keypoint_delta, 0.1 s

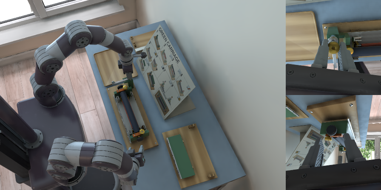R -63 1337 428, 11 69 72, -96 25 -9, 46. L -104 1321 840, 3 100 0, 9 0 -100, 24. Base. Camera 1474, -2 88 47, 100 2 0

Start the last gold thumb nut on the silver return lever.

R499500500 L492507499511499524516499476 B500500500
